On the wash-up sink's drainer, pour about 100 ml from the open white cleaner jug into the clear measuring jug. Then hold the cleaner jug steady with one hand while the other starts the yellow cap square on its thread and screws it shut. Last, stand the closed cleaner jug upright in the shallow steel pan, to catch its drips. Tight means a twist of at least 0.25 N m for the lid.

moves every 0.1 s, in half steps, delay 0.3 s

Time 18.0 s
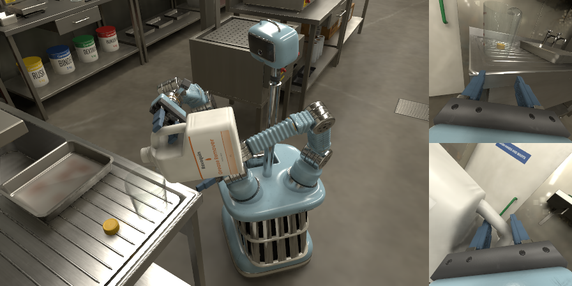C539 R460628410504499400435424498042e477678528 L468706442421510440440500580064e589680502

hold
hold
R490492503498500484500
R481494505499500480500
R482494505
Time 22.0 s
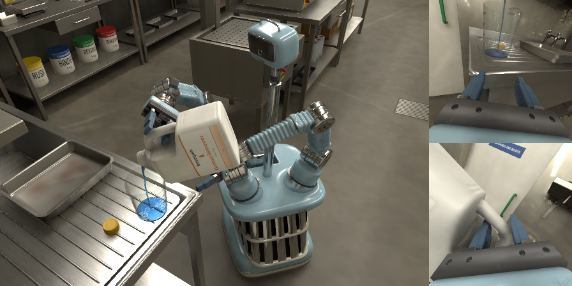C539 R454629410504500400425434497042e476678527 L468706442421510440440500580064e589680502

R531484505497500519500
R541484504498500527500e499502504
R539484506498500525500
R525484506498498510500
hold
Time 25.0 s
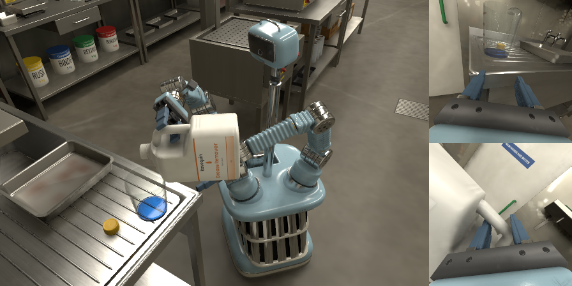C539 R462627410504500400446416498042e476679528 L468706442421510440440500580064e589680502

R474492504498500462500
R480490503499500468500
R486492502500502476500
R494492503500502484500
hold
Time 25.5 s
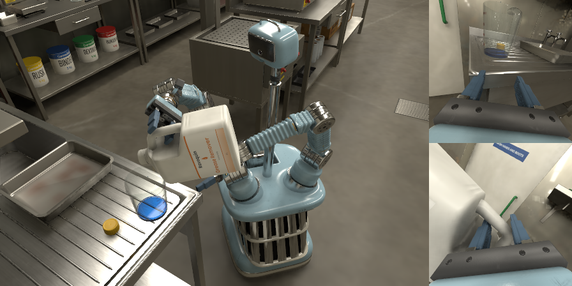C539 R456629410505499400429430497043e475679528 L468706442421510440440500580064e589680502

hold
hold
hold
R503488504498500488500
hold
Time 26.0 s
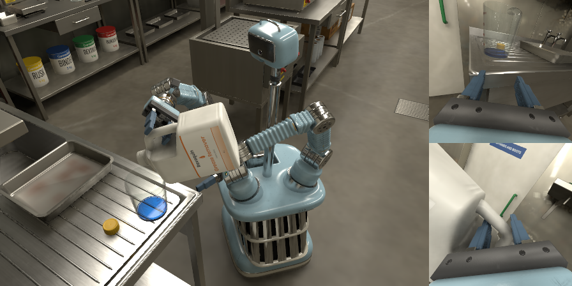C539 R455629410504500400426433497043e475679527 L468706442421510440440500580064e589680502

hold
R503490504
hold
hold
hold
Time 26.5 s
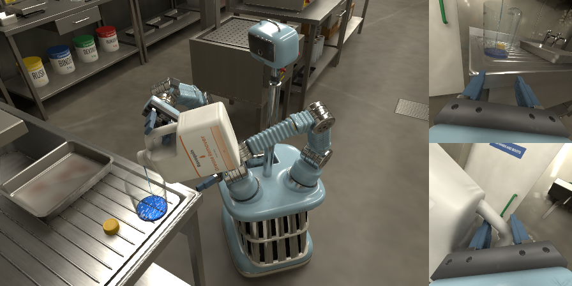C539 R455629410504500400426433497043e475679527 L468706442421510440440500580064e589680502

R501488504498500488500
hold
R501490504
hold
hold
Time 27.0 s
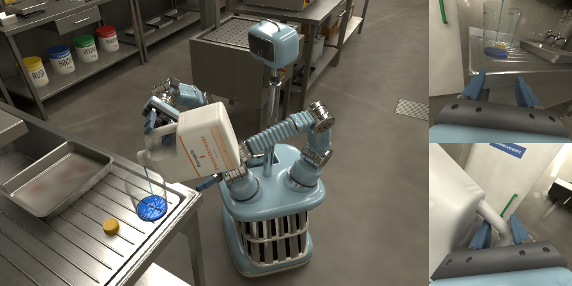C539 R455629410504500400425434497043e475679527 L468706442421510440440500580064e589680502

hold
R517486506497500505500
R533484505497500519500
R541482506496500527500
R537482507496498525500
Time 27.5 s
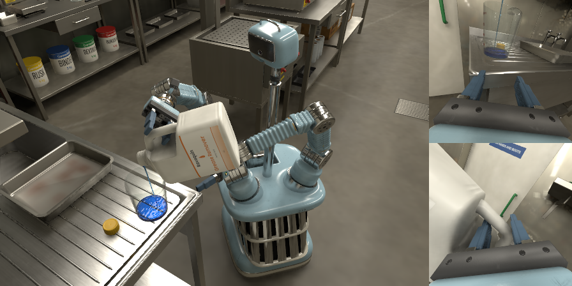C539 R455629410504500400426433497043e475679527 L468706442421510440440500580064e589680502

R525484506498498512500
hold
hold
hold
hold
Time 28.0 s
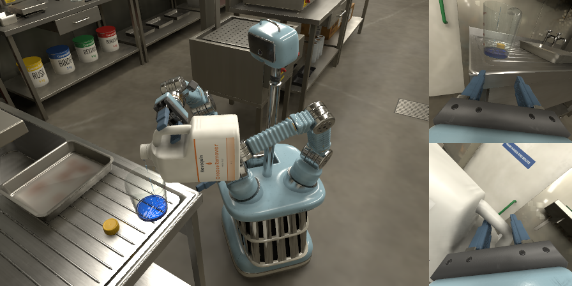C539 R462628410504500400446416498043e476679528 L468706442421510440440500580064e589680502

R501488504
hold
hold
hold
hold
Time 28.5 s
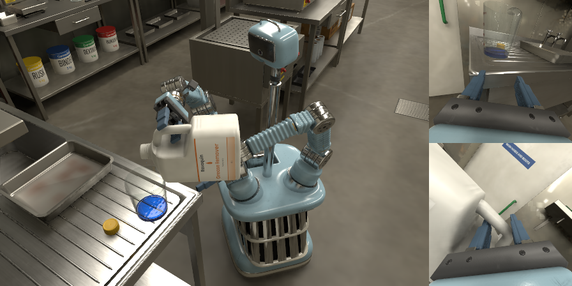C539 R462627410505500400446416498043e476678528 L468706442421510440440500580064e588680502

hold
hold
hold
hold
hold
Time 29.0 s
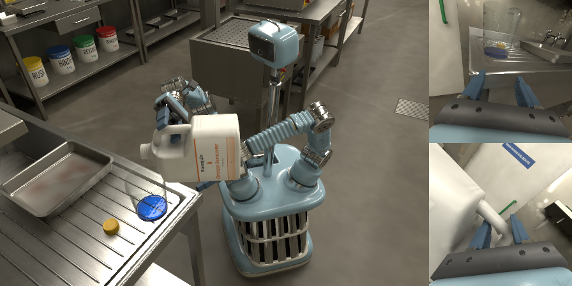C539 R462627410505500400446416498043e476678528 L468706442421510440440500580064e589680502

hold
hold
hold
hold
hold
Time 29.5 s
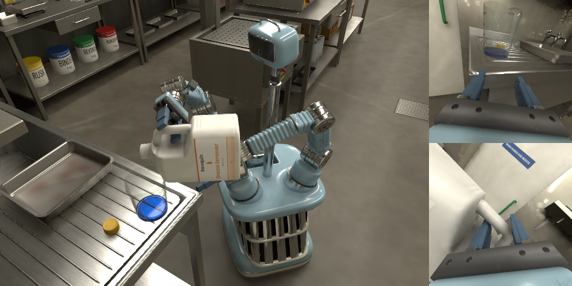C539 R462627410505500400446416498043e476678528 L468706442421510440440500580064e589680502

hold
hold
R509488503496500499500
R515488504497500509500 L504496501502500502500
R521488505497500519500 L514494498509494507500
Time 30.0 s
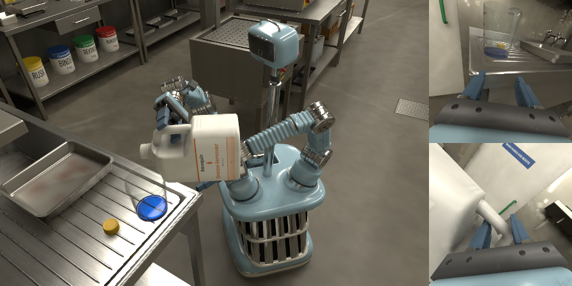C539 R462627410505500400446416498043e476678528 L468706442421510440440500580064e589680502

R525488506498500525500 L525490492518486513500
R527486506496500527500 L537488488531478520500
R527488506496500529500 L550488482540472524500
R529490506496498529500 L560486479544468526500
R529492506497498531500 L569486476546468521500
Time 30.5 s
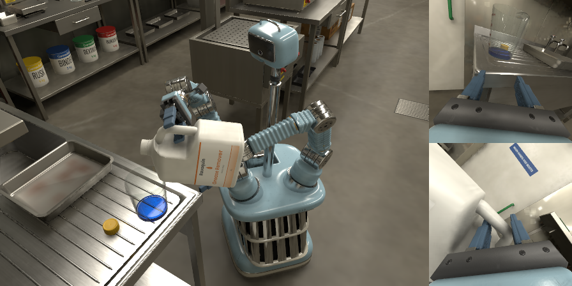C539 R466627410504500400465406499043e477678529 L471706441424511436435489575064e590680502

R531492505496500529500 L581484476548468513500
R531492505497500531500 L598484477551470504500
R531494503497500533500 L615486483549476491500
R529494506497498535500 L624492490547486479500
R529494506495500537500 L629494499544494469500
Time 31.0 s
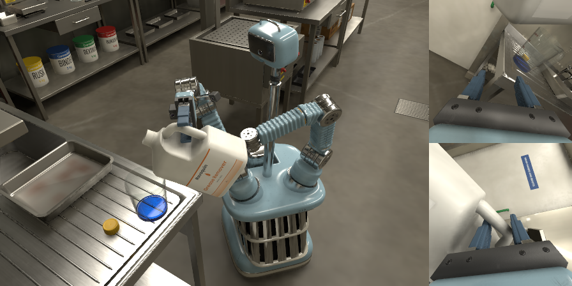C539 R472627411504500400495400500043e477679530 L486703435438525425425454547064e596676508

R524490513495502535500 L631498509541500466500
R498484539496506529500 L634500516539504464500
R470478569497510523500 L635502522537506462500
R445472593496512517500 L633502527535506462500
R438480598499514520500e486526553 L634504529535506464500
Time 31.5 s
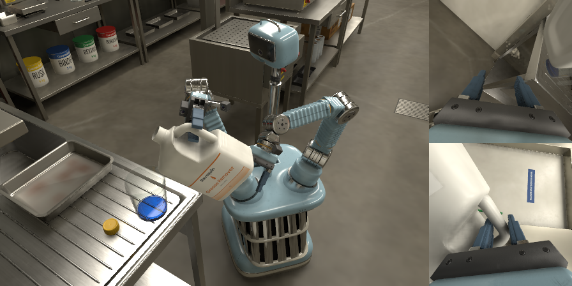C539 R480628412504500400533406501032e478679532 L520702433458566438411459517064e612675510

R434474597499514518500 L636504530535504466500
R435474593498514516500 L635506534536502468500
R430474589498514514500 L635506536536500470500
R426482586500516514500 L633506537534498473500
R415486577502516516500 L614504532529498475500
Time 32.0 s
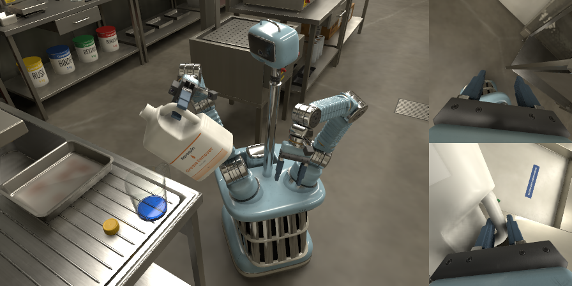C539 R465625434493500400551414496029e475684544 L554703439479591464402483514064e621676512

R409492566503516520500 L585502526521498481500
R396500548506518523500 L549500515514498488500
R391504528506518523500 L521498505
R387508513508516523500
R387506501506514523500
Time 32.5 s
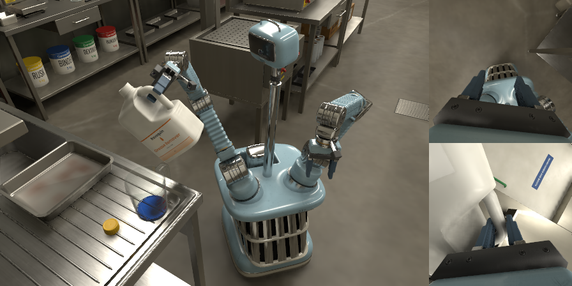C539 R446624453481502402562423486027e473689551 L579704446496599486401498511064e626676514

R388506496506516523500e463510471
R390504494504516526500
R390504494504514526500
R392500496504514528500
R390498496504514528500
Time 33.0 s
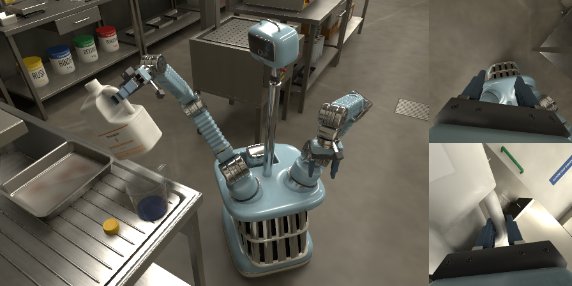C539 R414628456465502406575441471027e465691547 L581704447499599488401500511064e626676513

R391494498502514530500
R391492498501514532500
R395490500501514532500
R413490501500512528500
R439486499502510524500
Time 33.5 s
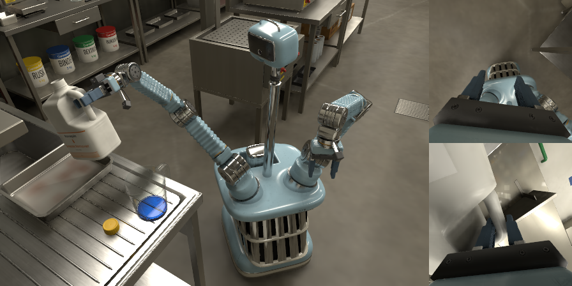C539 R387630456456498410581457461027e455694536 L581704447499599488401500511064e626676514

R473484498
R499482496501502510500
hold
L503498504
R510488499501500510500
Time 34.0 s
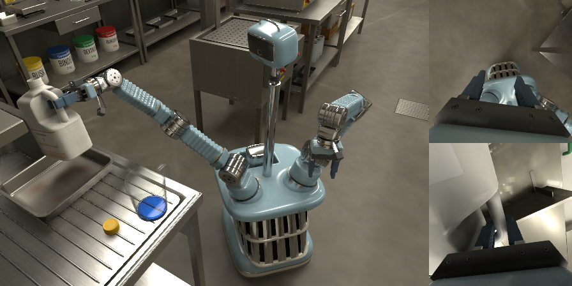C539 R365631457449490415583471453028e448696519 L581704446499599488401500511064e626676514

hold
R507490503501500510500
hold
hold
hold
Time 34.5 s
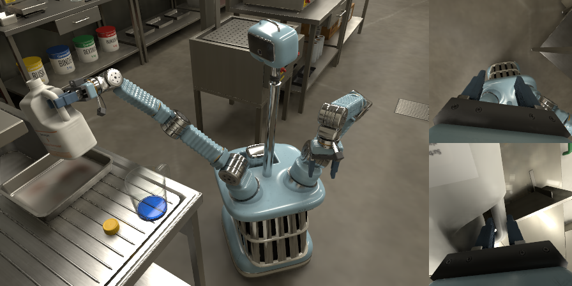C539 R365631456449489415584472453029e448696519 L581704447499599489401500511064e626676514

R506490501501500508500
hold
L503500504
hold
hold
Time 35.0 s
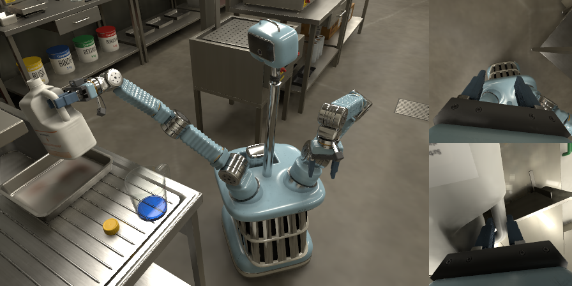C539 R366631456449489415584474453029e448696519 L581704447499599489401500511064e626676514

hold
R504500497
R499512490
R492528487
R490538485
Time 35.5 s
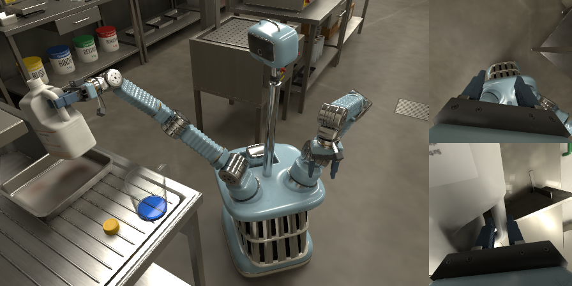C539 R366631456449489415584474453029e448696520 L581705447499599489401500511064e626676514

R489542492
R491542497e479536535
R496536501e485536533
R500528500503500508500
R508522499506500511500
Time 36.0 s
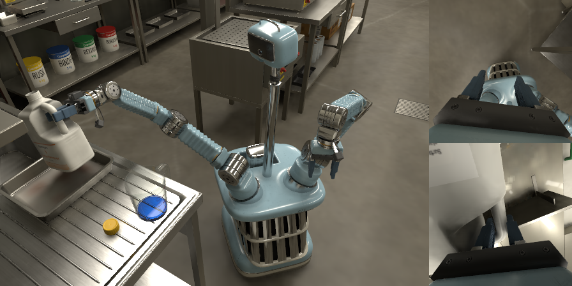C539 R362642452449488415584474453029e444702529 L581705447499599489401500511064e626676514

R514520498506500513500
R521516493509500517500
R528512488511500521500
R532508485511500523500
R528510488511500523500
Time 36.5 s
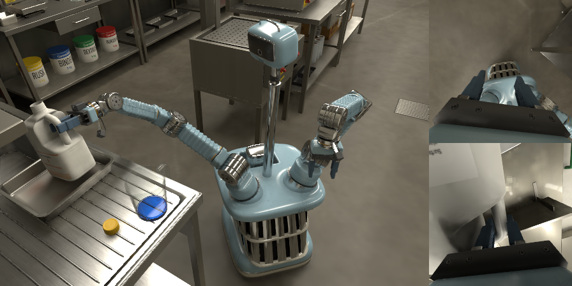C539 R362651451449488415585478452029e442708538 L581705447499599489401500511064e626676514

R525510488511498521500
R525508490511500521500
R521506493509500517500
R516502496506500515500
R508498499
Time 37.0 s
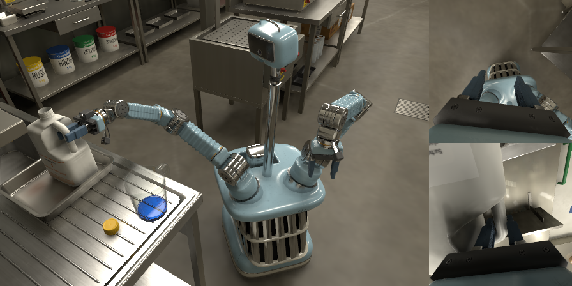C539 R368656447451489414587493451029e443709543 L582705447499599489401500511064e626676514

R504496501503500508500
L502496502
R501492504
hold
hold
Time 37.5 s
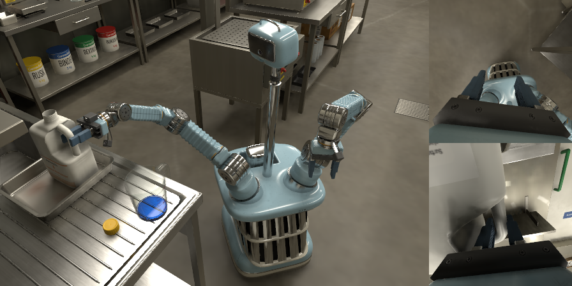C539 R372658445452489413588501452029e444710545 L582705447499599489401500511064e626676514

R506496501503500510500
R510500499504500512500
R510502499504500512500
R506502501
hold
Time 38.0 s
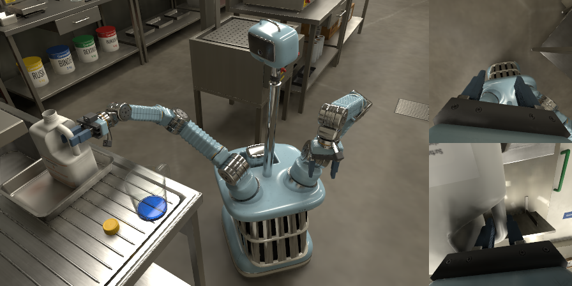C539 R372659445452489413587502452029e444710545 L582705447499599489401500511064e626676514

hold
R502506502504500499510
hold
hold
hold
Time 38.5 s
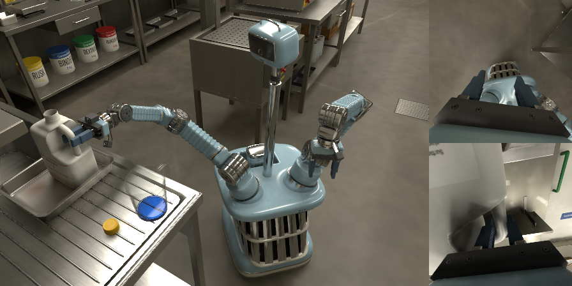C539 R373659445452488413587504452029e444710546 L582705447499599488401500511064e626676514

hold
hold
hold
hold
R500498500
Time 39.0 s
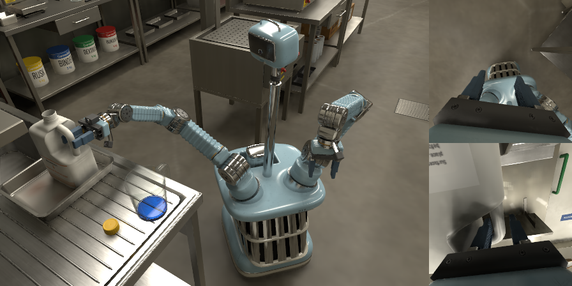C539 R373660445452490413587504452039e444710546 L582705447499599488401500511064e626676513

hold
hold
R502496502
hold
R505496505
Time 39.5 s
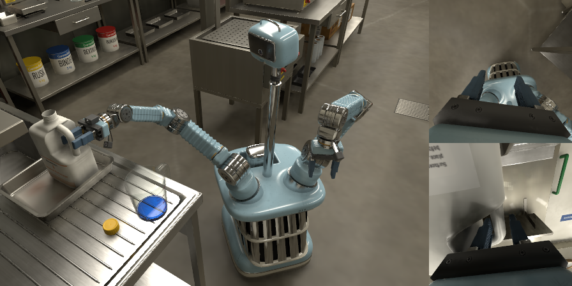C539 R372660445452490413587504452039e444710546 L582705447499599488401500511064e626676513

R513498520
R522500539 L502498502
R533504560
R541504569497502496500
R546500548496506476500
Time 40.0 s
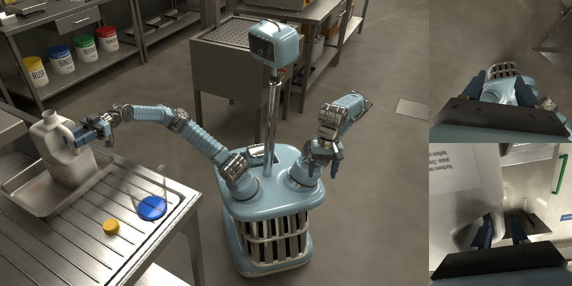C539 R374660447452490413587504452039e445710548 L582705447499599489401500511064e626676513

R542494510493510456500e569436514
R537496478491512443500e570416481
R527500466491514439500
R525504462489514439500
R523504462487516439500
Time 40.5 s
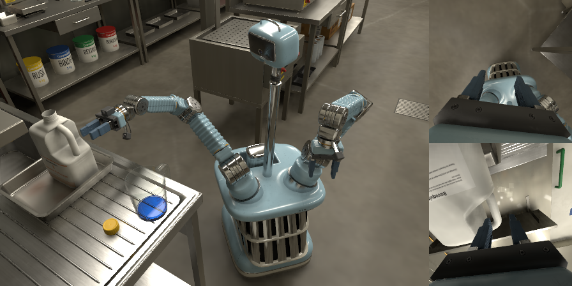C539 R384661456446497416584485447039e457705559 L582705447499599488401500511064e626676513

R521508465485516440500
R521510463485516440500
R521514463483516440500
R519516463483516440500
R519518465483516442500
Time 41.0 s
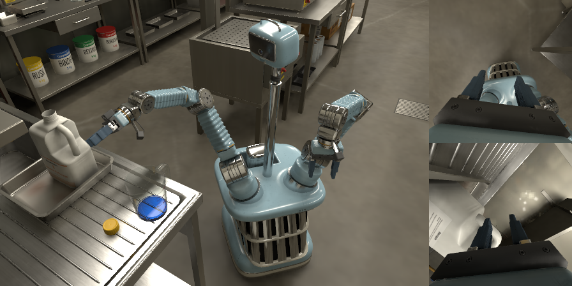C539 R389663446440520423555439442039e472687547 L582705447499599488401500511064e626676513

R519520465481518442500
R517520465481518442500
R517522463481516442500
R516524461481516440500
R517526463481516440500
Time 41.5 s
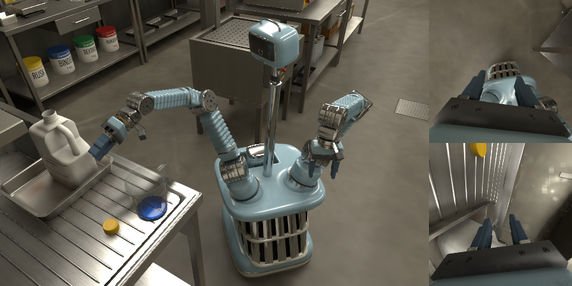C539 R393668437443537427511415448039e476680534 L582705447499599488401500511064e626676513

R517526463481516442500
R517526463481516442500
R518526461481516440500
R518528461481514440500
R520526461479514442500
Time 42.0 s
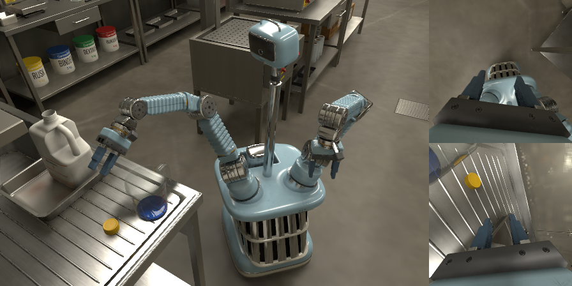C539 R398676426458553426454417467039e475678521 L582705447499599488401500511064e626676513

R521526463479512442500
R522524460479510440500
R522524458479510440500
R526520458479508440500
R526518460479506442500
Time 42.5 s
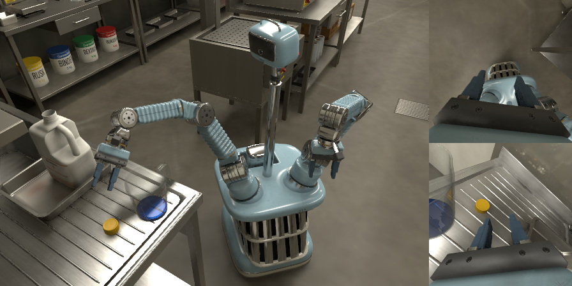C539 R402684415478556420415449488039e474678511 L582705447499599488401500511064e626676514

R525512466483504452500
R520506475486502464500
R512500488491500479500
hold
R502496502
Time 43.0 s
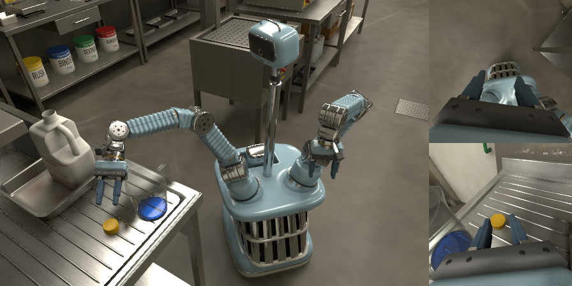C539 R408690405499548412400494498039e473679501 L582705447499599488401500511064e626676514

hold
hold
R506496499500500500521
R510496499
R507502495
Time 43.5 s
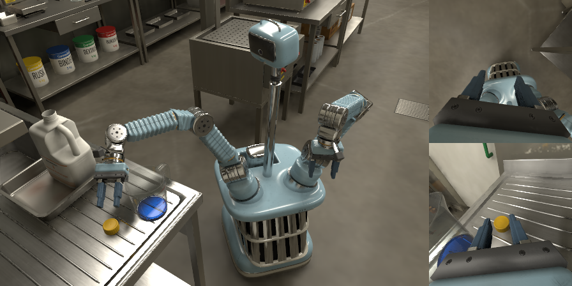C539 R409690404502545411400500498039e473680500 L582705447499599488401500511064e626676514

R504510489
R501522482
R503528477
R502530475
R501526478
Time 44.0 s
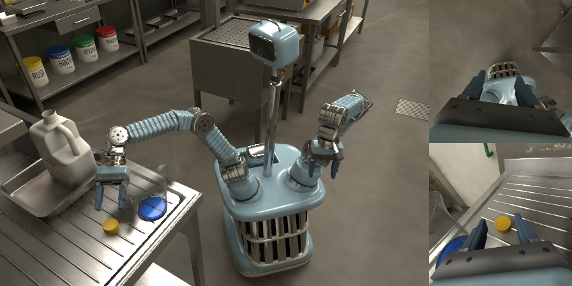C539 R410691402502545411400500498060e473679500 L582705447499599488401500511064e626676514

R501526480
R502524484
R502518488
R503512491
R501504496
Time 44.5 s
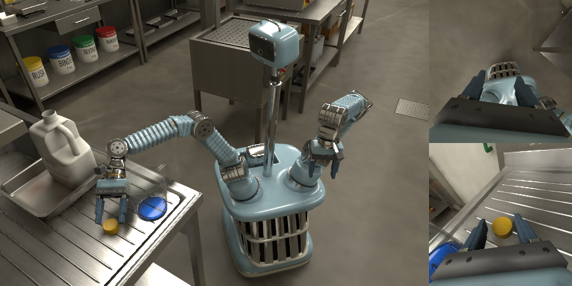C539 R410700395502545411400500498060e473680495 L582705447499599488401500511064e626676514

hold
R500496502
hold
R502496502500500500460
R502496502500500500460
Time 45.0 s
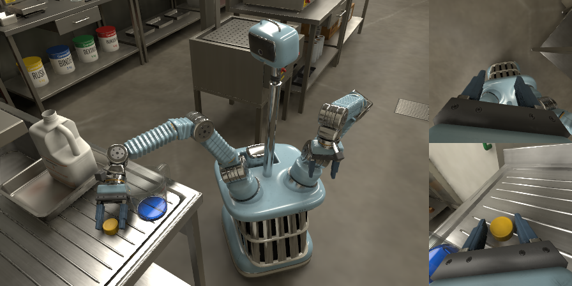C539 R410703393502545411400500498060e473681493 L582705447499599488401500511064e626676514

R503494504500500500460
R501496504500500500460
R500496502500500500490
R500496502500500500490
R502496502500500500490
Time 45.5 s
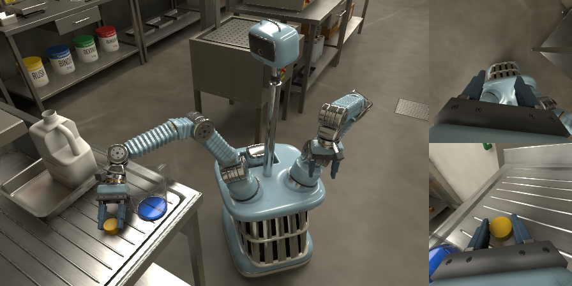C539 R410703393502546411400500498047e473681493 L582705447499599489401500511064e626676514

hold
hold
hold
hold
R502478512
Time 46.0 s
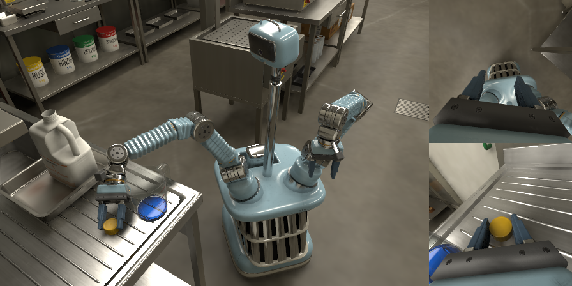C539 R410703393502546411400500498047e473681493 L582705447499599489401500511064e626676514

R502458524
R501440544
R501438563
R509456590501492496500
R519480612503484493500e493496586
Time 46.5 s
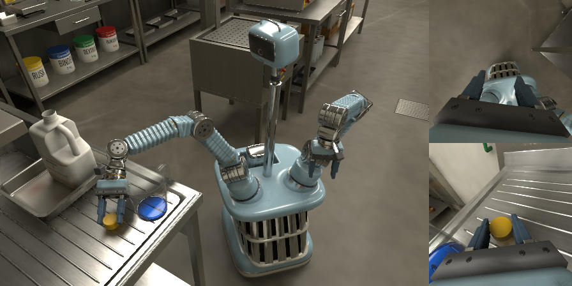C539 R410698396502546411400500498047e473680495 L582705447499599489401500511064e626676514

R533500627505478491500e493500600
R551508628504472489500
R575508620505466491500
R595508607503460491500
R614506588501456494500
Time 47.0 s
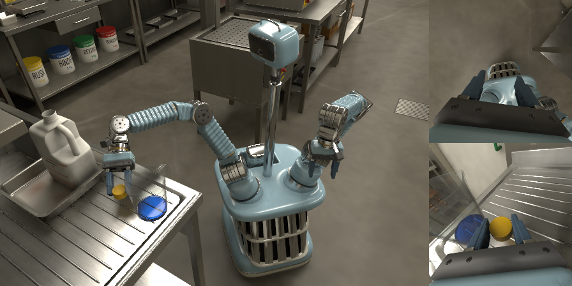C539 R413692418511547412401504490047e472679514 L582705447499599489401500511064e626676513

R627504568499454494500
R639502548497456496500
R642502533496456499500
R646504519496458501500
R645506511496460501500
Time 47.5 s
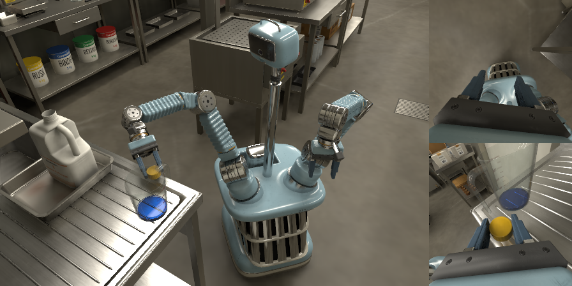C539 R437694442541546421410510459047e475682538 L582705447499599489401500511064e626676513

R642506505496464499500
R644508501494464499500e495512521
R641510499494466501500e490510512
R641510497494466501500
R641512495496468501500
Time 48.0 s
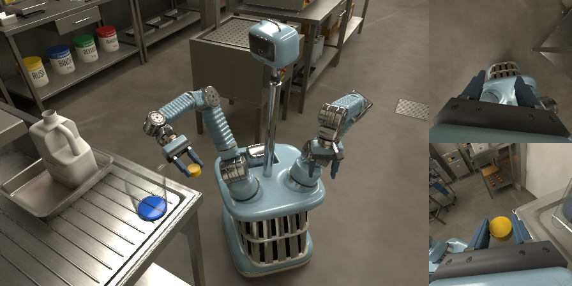C539 R473696447565543438429508430047e478685549 L582705447499599489401500511064e626676513

R641516495496470503500
R639520497496472503500
R639522497496472501500
R635524498496474501500
R637526500496474503500
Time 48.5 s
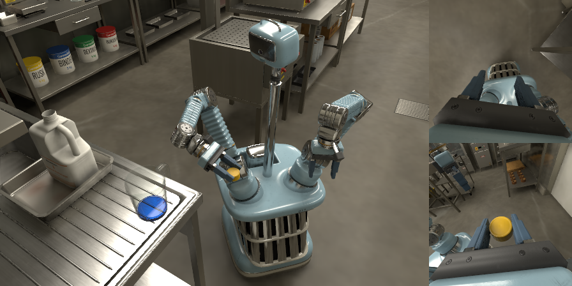C539 R508700445579543457451504413047e476685549 L582705447499599488401500511064e626676513

R634528504498476502500
R632532506498478500500
R633536508498478500500
R631538511498478502500
R625538512500482502500
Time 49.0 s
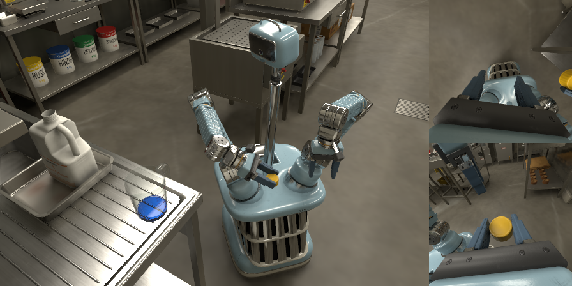C539 R545708445587544476473501404047e474682538 L582705447499599488401500511064e626676513

R613534509500486502500
R588526507
R557516502
R528508500
hold
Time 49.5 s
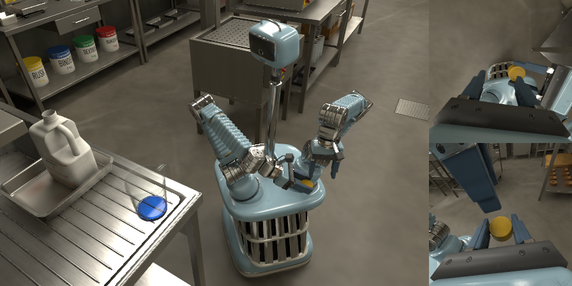C539 R576717446588546490489500401047e477677518 L582705447499599488401500511064e626676513

hold
hold
hold
hold
hold
